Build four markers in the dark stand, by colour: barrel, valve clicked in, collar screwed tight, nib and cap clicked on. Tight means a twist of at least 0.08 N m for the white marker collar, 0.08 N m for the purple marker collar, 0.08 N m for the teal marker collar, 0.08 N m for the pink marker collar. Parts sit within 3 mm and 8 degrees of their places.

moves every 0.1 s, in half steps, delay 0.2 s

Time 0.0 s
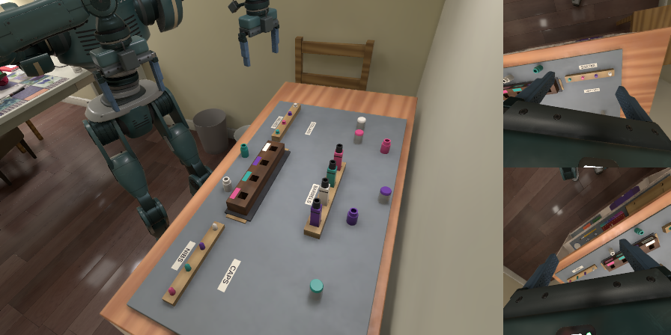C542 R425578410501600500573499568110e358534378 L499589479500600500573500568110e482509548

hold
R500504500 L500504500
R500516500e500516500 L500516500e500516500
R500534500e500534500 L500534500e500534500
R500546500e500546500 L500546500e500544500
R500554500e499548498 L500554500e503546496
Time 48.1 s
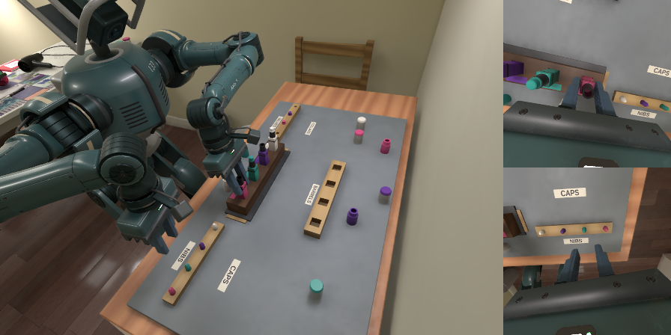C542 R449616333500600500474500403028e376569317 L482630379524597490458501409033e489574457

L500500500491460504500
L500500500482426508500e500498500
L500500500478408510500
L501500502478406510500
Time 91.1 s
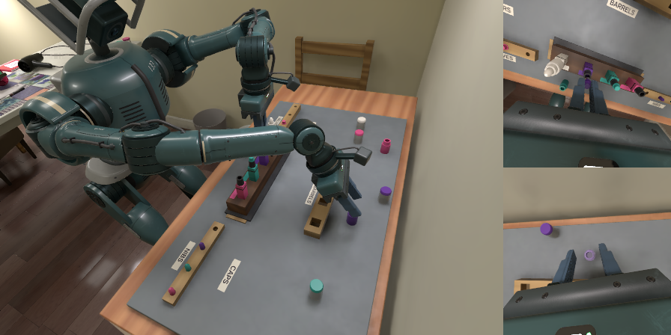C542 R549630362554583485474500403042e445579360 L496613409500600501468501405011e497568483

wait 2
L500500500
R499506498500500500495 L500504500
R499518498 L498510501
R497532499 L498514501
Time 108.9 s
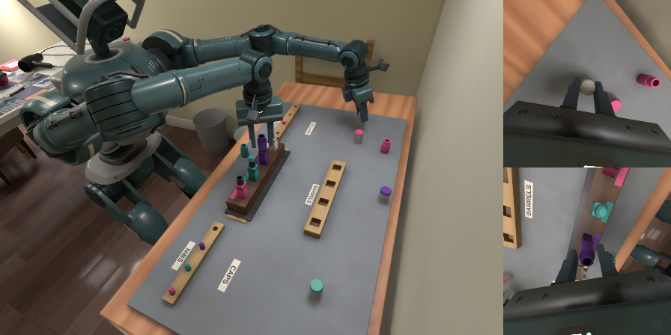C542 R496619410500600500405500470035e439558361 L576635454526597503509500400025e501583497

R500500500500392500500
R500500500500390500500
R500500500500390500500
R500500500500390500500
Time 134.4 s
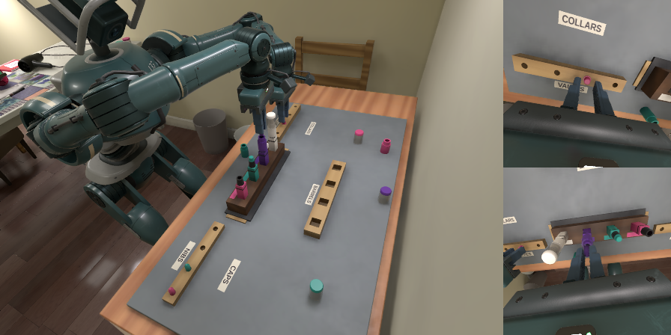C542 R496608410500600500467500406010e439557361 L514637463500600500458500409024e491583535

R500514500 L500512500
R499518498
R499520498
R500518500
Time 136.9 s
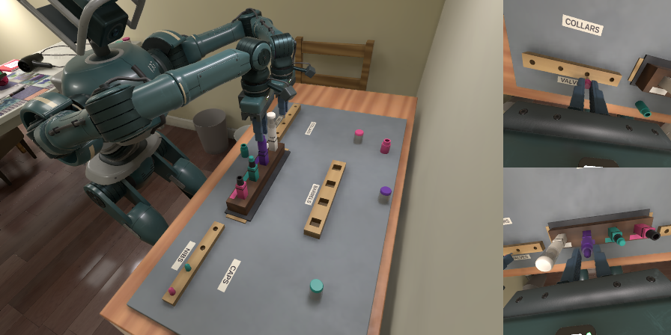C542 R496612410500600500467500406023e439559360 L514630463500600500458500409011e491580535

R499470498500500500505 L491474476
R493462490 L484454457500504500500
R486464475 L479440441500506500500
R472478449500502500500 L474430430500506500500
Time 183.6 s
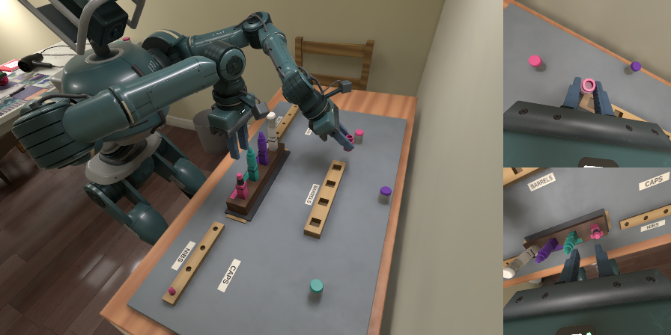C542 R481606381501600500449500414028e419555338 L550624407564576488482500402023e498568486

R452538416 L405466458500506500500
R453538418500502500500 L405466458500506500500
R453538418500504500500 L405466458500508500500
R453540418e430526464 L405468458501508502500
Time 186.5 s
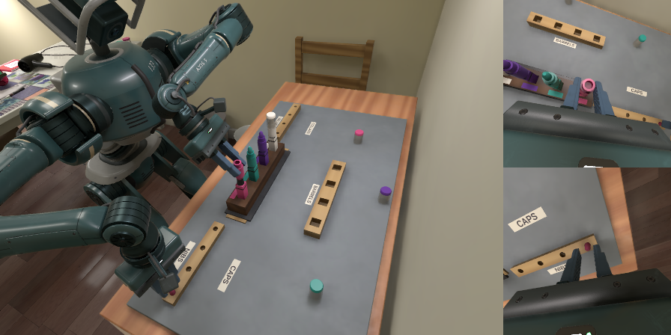C542 R446637321500600500443500418023e372579316 L483614378561576478465500406023e482557456

R500516500 L500512500
R500510500
L498502501
hold
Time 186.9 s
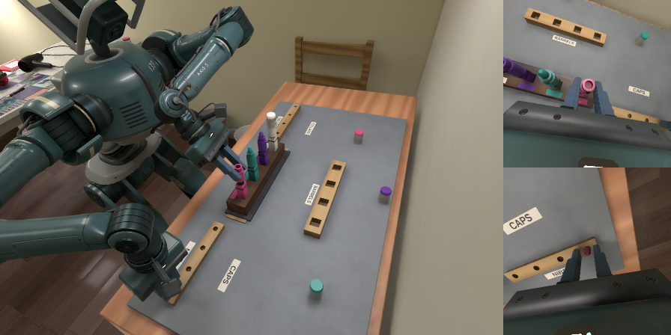C542 R446641321500600500443500418023e372580316 L483617378561576478465500406023e483558456

R498500501500500500477 L500500500
hold
R500500500
hold
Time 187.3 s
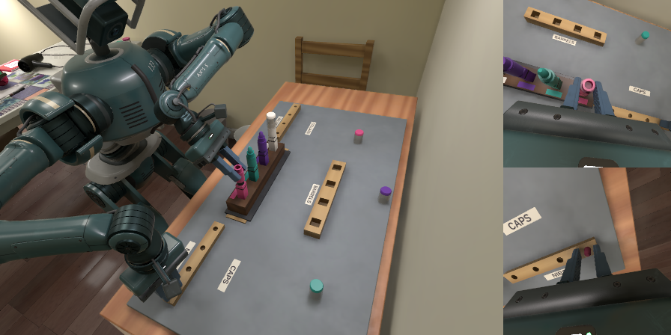C542 R446641321500600500443500418019e372580316 L483617378561576478465500406023e483558456

hold
hold
R500498500
R500484500
R500466500
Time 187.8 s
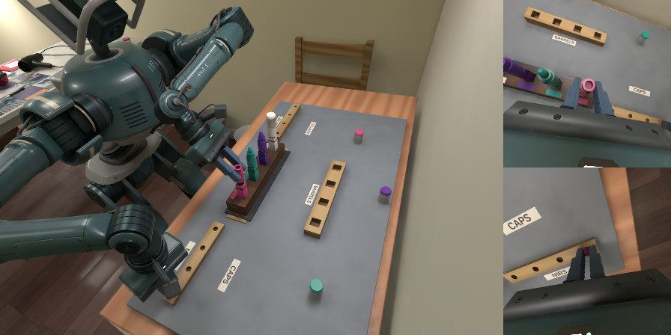C542 R446641321500600500443500418010e372580316 L483617378561576478465500406023e483558456

R500458500
R502462499e501486502
R500478500e501486502
R500492500
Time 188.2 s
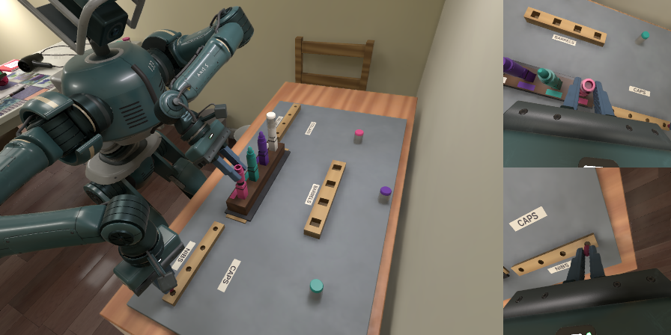C542 R446633321500600500443500418010e371578316 L483617378561576478465500406023e483558456

hold
hold
L500506500
L500512500500500500513e499502498
L500512500e497498499
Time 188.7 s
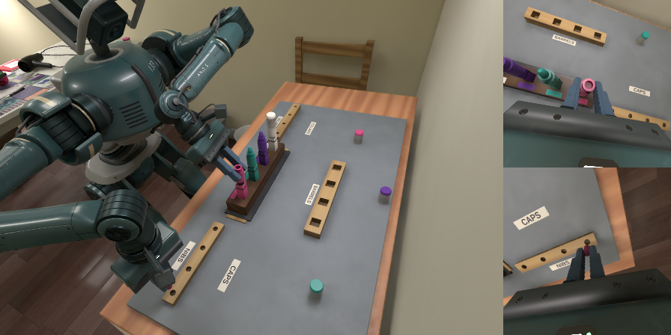C542 R446632321500600500443500418010e371577316 L483617378561576478465500406023e483558456

hold
R500500500
L500500500501500502500
L500500500503500505500
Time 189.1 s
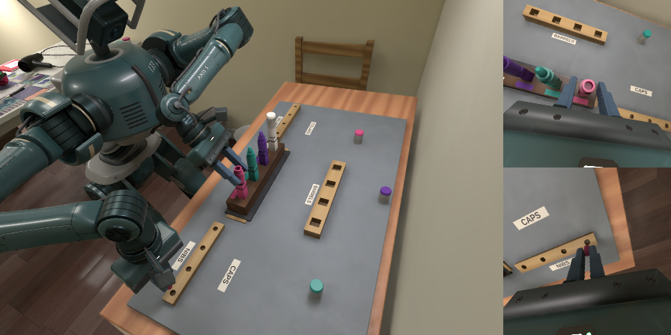C542 R446632321500600500443500418010e371577316 L483619378561576478465500406036e482558456

L500500500503500512500
L498502501507500519500
L498502501509500524500
L500502500512500530500
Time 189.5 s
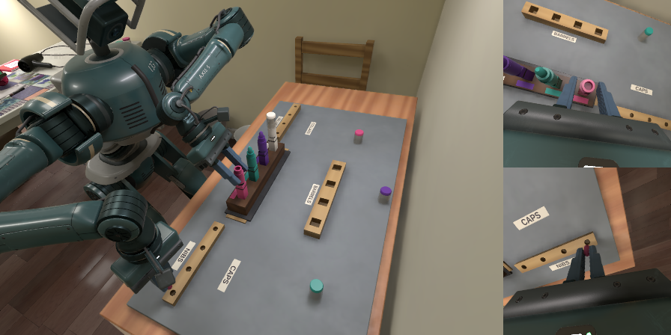C542 R446632321500600500443500418010e371577316 L483619378556580479465500406036e483559456

L498502501513500532500
L498502501511500533500
L496502500511500533500
L498500501513500532500
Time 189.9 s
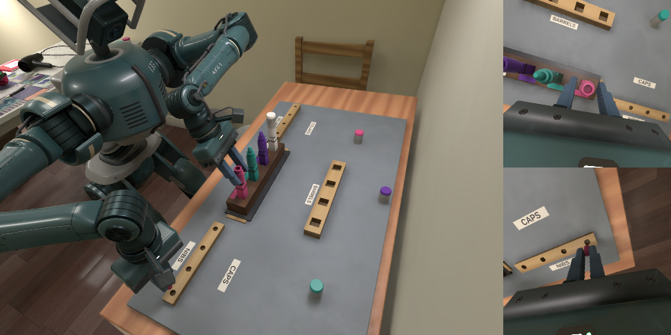C542 R446632321500600500443500418010e371577316 L483619378537592487465501406036e486563457

L498500501513500532500
L498500501512500530500
L496500502511500528500
L497500499507500521500
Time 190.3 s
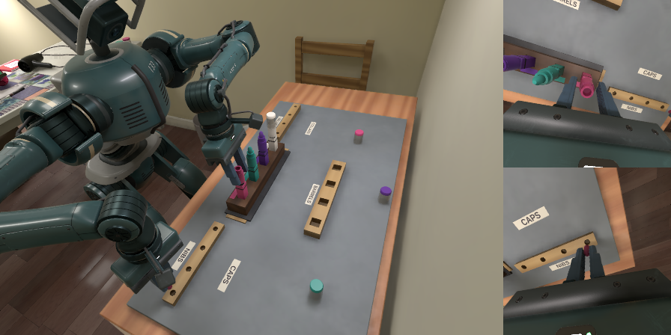C542 R446632321500600500443500418010e371577316 L482619379514599495465500406036e486568455

L499500498504492514500
L498500501503454505500e496494495
L501500502501412502500
L500500500499392498500e497484504
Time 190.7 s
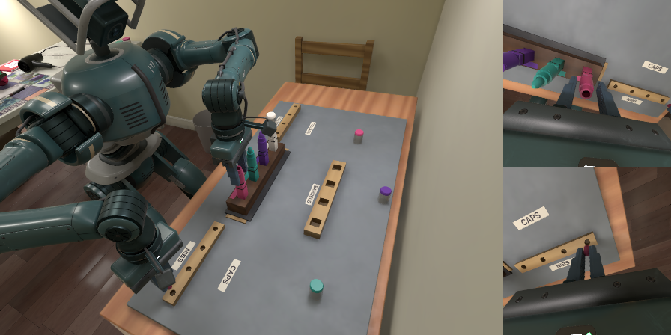C542 R446632321500600500443500418010e371577316 L482619378501600500467500406036e486571453

L502500499499388498500
L500498500500388500500
L500500500500388500500e497492499
L500500500502388499500
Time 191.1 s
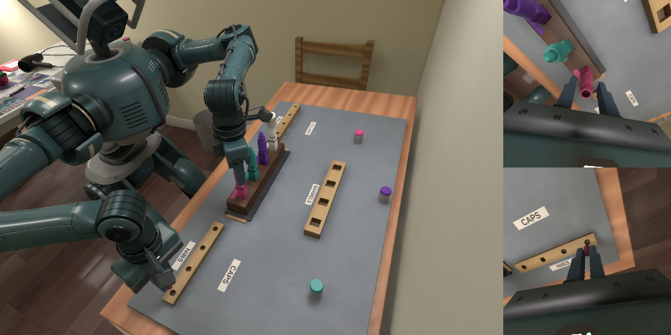C542 R446632321500600500443500418010e371577316 L482619379500600500546500411036e485568454

L500500500502388499500e494484501
L500500500499386498500
L500500500499386498500
L500500500500388500500e494486501
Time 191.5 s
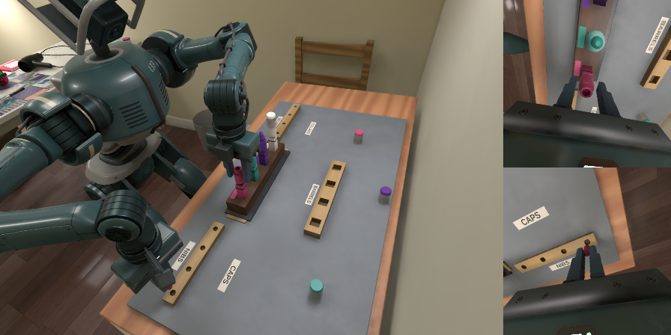C542 R446632321500600500443500418010e371577316 L482619378500600501593500463036e484566453

L500500500500388500500
L500500500500388500500
L500500500500386500500e493482499
L500500500500386500500
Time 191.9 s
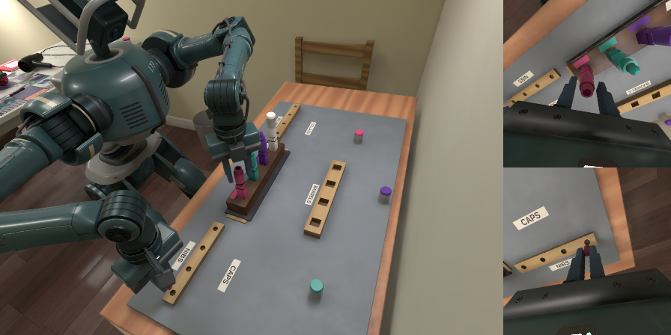C542 R446632321500600500443500418010e371577316 L482619378500600500590500543036e483563454

L500500500499388498500
L500500500502388499500e488482497
L500500500500388500500
L500498500499388498500
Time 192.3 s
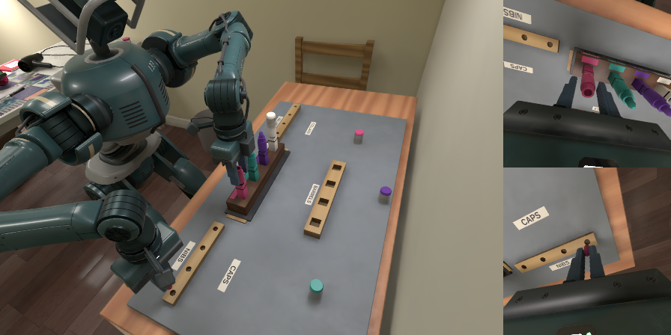C542 R446632321500600500443500418010e371577316 L482619379500600500520500598036e481559453

L501500502500388500500e488480499
L500500500500388500500
L500500500500396500500
L500500500500434500500
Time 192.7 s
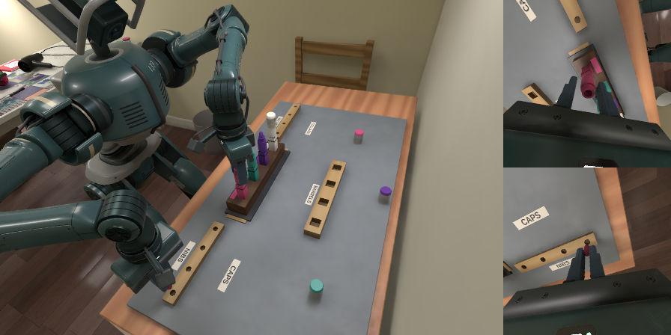C542 R446632321500600500443500418010e371577316 L482619379500600500442500581036e479555453

L500500500500476500500
hold
L500500500500500500476
hold
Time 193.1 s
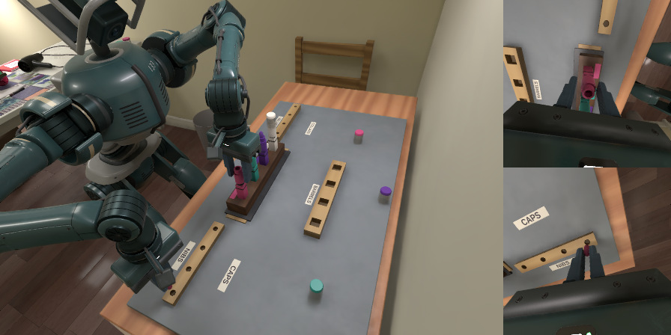C542 R446632321500600500443500418010e371577316 L482619379500600500415500552036e478554453

hold
hold
hold
hold
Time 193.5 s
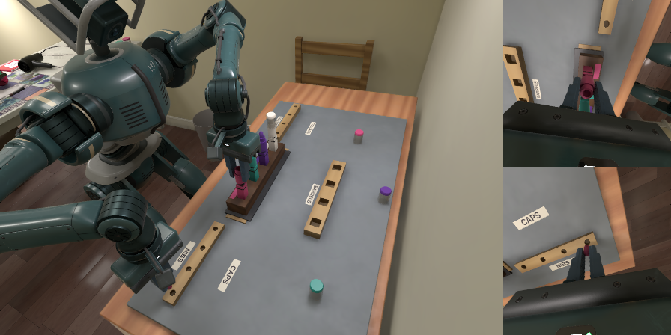C542 R446632321500600500443500418010e371577316 L482619379500600500415500552024e478554453

L500500500500508500500
L500500500500546500500
L500500500500588500500e507510501
L500500500500610500500
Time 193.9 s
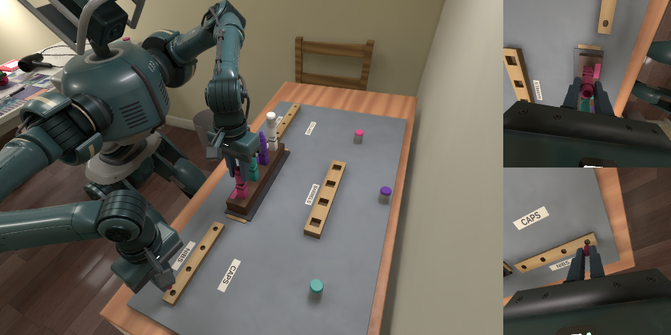C542 R446632321500600500443500418010e371577316 L482619379500600500422500563024e479555453

L500500500500614500500
L500500500500614500500e510518502
L501500502500614500500
L501500502500614500500e508514498
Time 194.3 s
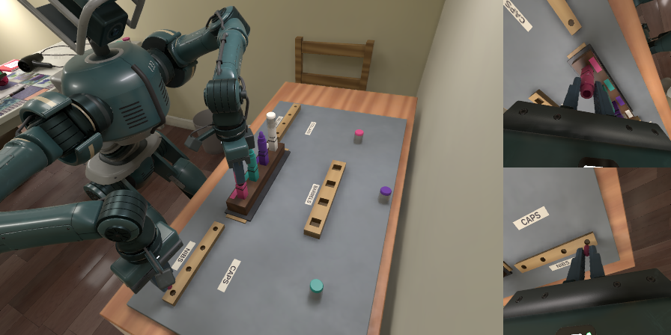C542 R446632321500600500443500418010e371577316 L482619378500600500493500600024e481558453

L503500501500614500500
L502500499500612500500
L500500500502614499500e504514498
L500500500500614500500
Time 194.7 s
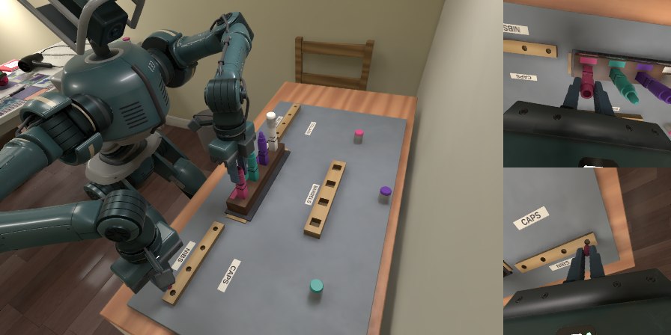C542 R446632321500600500443500418010e371577316 L482619379500600500569500572024e483562454

L500500500500616500500e504512500
L503500501500614500500
L502500499500614500500e503510501
L502500499499614498500
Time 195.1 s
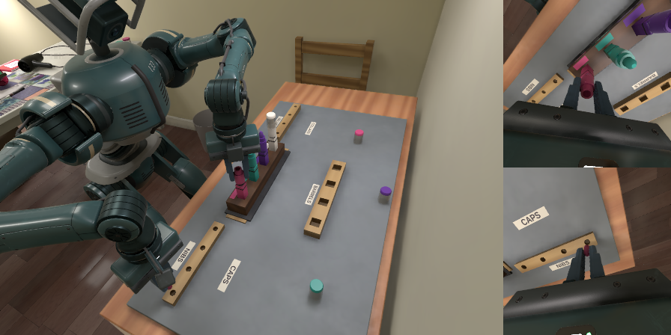C542 R446632321500600500443500418010e371577316 L482619379499600500600501497024e484565454

L500500500499614498500
L502500499500614500500e503510501
L502500499500614500500
L502500499500614500500
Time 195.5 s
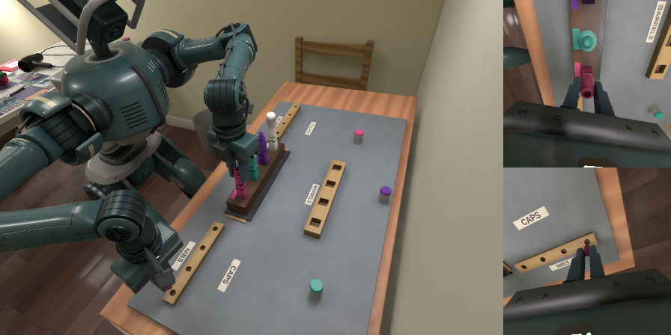C542 R446632321500600500443500418010e371577316 L482619379500600501565501424024e485568453

L500500500497614499500e503504501
L500500500498614501500
L502498499500614500500
L502500499500614500500e502508499
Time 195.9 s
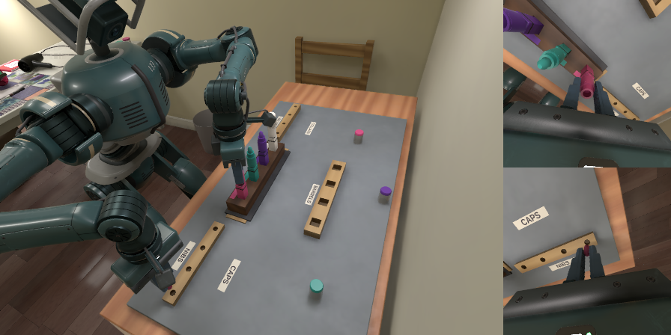C542 R446632321500600500443500418010e371577316 L482619379500600501487501401024e485570453

L502500499498614501500
L500500500498614501500
L500500500497608499500e503504501
L500500500499568498500
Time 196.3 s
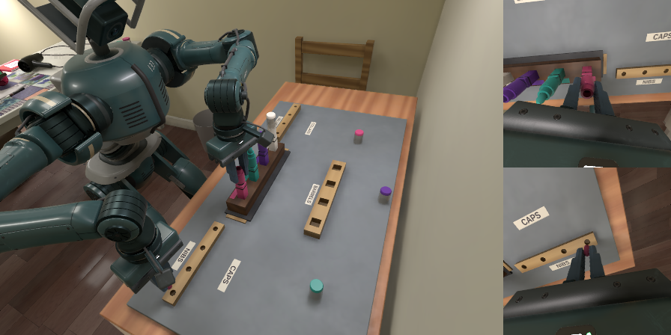C542 R446632321500600500443500418010e371577316 L482619379499600501418500443024e486572453

L502500499
L502500499500504500500
hold
hold
